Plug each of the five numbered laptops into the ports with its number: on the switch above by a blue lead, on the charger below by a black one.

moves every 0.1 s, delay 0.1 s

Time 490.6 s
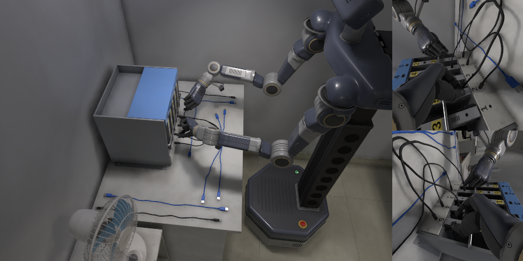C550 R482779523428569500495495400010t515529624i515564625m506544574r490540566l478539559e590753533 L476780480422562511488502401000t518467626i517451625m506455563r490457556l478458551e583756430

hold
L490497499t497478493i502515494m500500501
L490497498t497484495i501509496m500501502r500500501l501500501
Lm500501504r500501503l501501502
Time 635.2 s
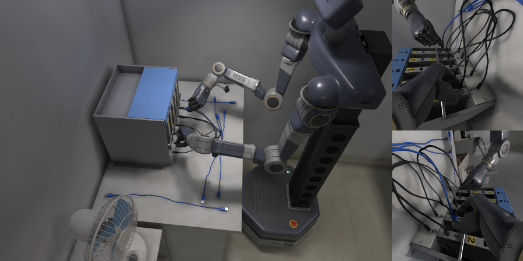C550 R487773514429570501493495400002t515534624i516559626m507544567r490542559l478541554e589755509 L473780465432573510487502401000t517463624i516442625m507455563r490457556l478458551e576757424

L497500500
L498499501
L498499501
L498499500t500485495
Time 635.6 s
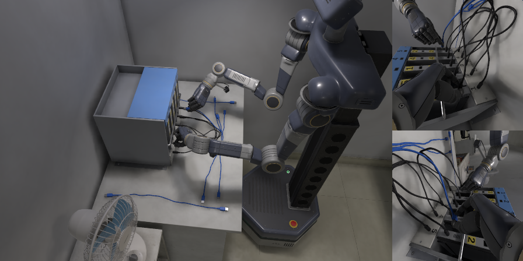C550 R487773514429570501493495400002t515534624i516559626m507544567r490542559l478541554e589755509 L472780465433573511486502401000t517463624i516442625m507455563r490457556l478458551e573757424

L497499499500502500500
L495499499500504500500
L494499498500506501500t498485495
Rt499506498 L494499498500506501500
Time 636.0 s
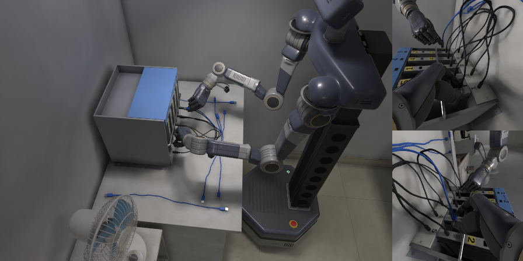C550 R487773514429570501493495400002t515534624i516559626m507544567r490542559l478541554e589755509 L471780465434574514482502402000t519463624i516442625m507455563r490457556l478458551e571756424

L493498498500504501500
L494498499500502501500
Lt495486495
hold
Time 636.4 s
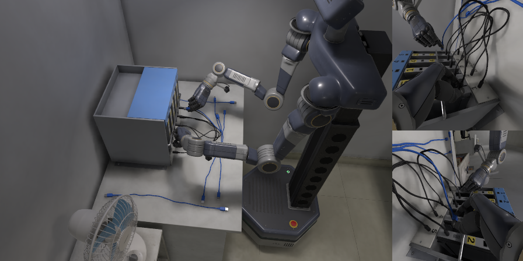C550 R487773514429570501493495400002t514534624i516559626m507544567r490542559l478541554e589755509 L470780465435573518476502403000t519463624i516442625m507455563r490457556l478458551e568755423

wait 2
L493499499500501501500
L491499499500502501500
L491498499t494486495
L491498499
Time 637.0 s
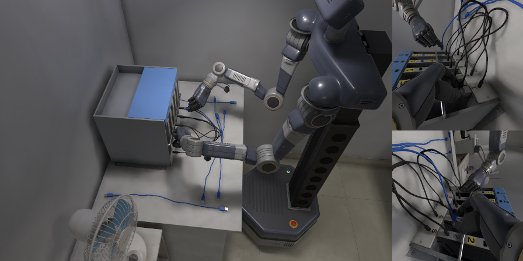C550 R487773514429570501493495400002t514534624i516559626m507544567r490542559l478541554e589755509 L469780465435574519473502404000t519463624i516442625m507455563r490457556l478458551e566754423

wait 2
Lt493486495
hold
Rt501506498
hold
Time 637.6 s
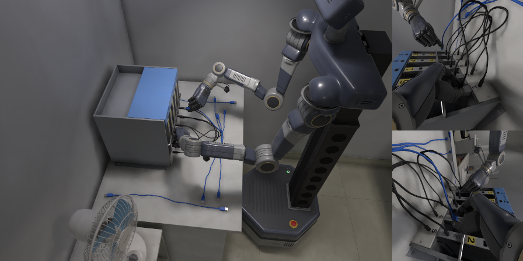C550 R487773514429570501493495400002t514534624i516559626m507544567r490542559l478541554e589755509 L469780465435574520473502404000t518463624i516442625m507455563r490457556l478458551e566754423

hold
Lt492486495i503517494
L497499499
L502500500
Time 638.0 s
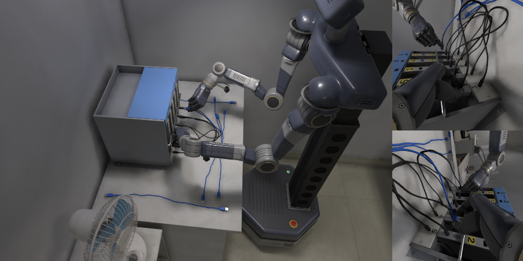C550 R487773514429570501493495400002t514534624i516559626m507544567r490542559l478541554e589755509 L469780465435574520473502404000t517463624i516442625m507455563r490457556l478458551e566754423

L504500501t497493498i501509497
Lt503499500i500499500
L502499501t503500500i500498500
Lt502502500i499497500
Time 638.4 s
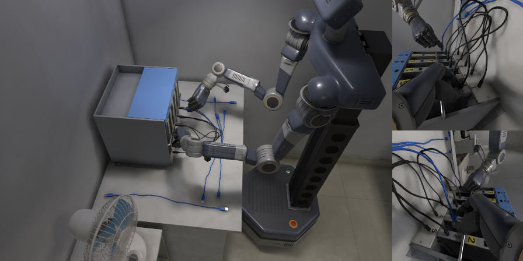C550 R487774514429570501493495400002t514534624i516559626m507544567r490542559l478541554e589755509 L470781465434573519474502403001t515464625i516442625m507455563r490457556l478458551e568755423

Lt501503499i500497499
Li500497500
Li500499500
Lt500502500i500499500m500500502r500501502l500501501
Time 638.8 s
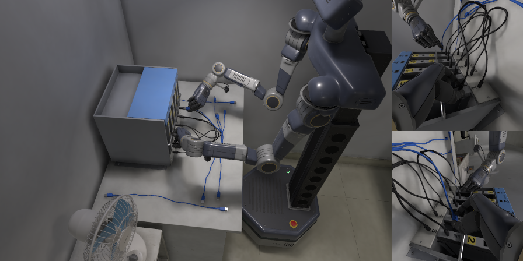C550 R487773514429570501493495400002t514534624i516559626m507544567r490542559l478541554e589755509 L470781465434573519474502403006t517467624i516438625m507455563r490457556l478458551e568755423

L503500500500499500500t499502500m500502507r500502506l501502505
L506500500500496500500t498502500i499499500m500501505r500501505l500501504
L508501500500494501500m499501507r500501503l500501503
L509501500500494501500m499499504r500500502l500500502
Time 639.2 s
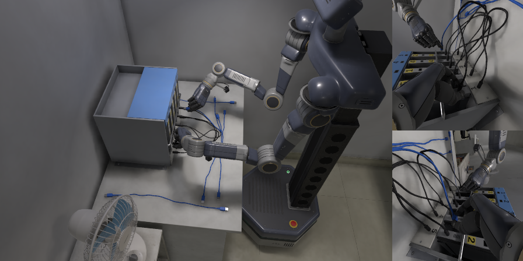C550 R487773514429570501493495400002t514534624i516559626m507544567r490542559l478541554e589755509 L471781465434573517476502403008t516469624i516437625m507456568r490459560l478460555e570755423

L508501500501493501500
L508501500500493501500m500500502r500500502l500500502
L507500500500495501500m500500502r500500502
Ll500500502
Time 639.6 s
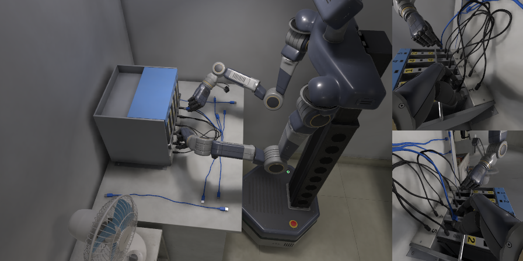C550 R487773514429570501493495400002t514534624i516559626m507544567r490542559l478541554e589755509 L474782464432572511487502401009t515470624i515437625m506456572r490459563l478460557e577758424

Lm500500502r499500502
L501500501l501500501
hold
Lr500501501l501501501
hold
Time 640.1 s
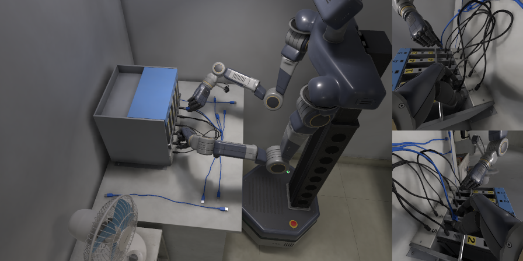C550 R487773514429570501493495400002t514534624i516559626m507544567r490542559l478541554e589755509 L475782465431572510488502401008t515470624i515437625m506456574r490460566l479461560e578758424

hold
L501499499
L502499499
hold
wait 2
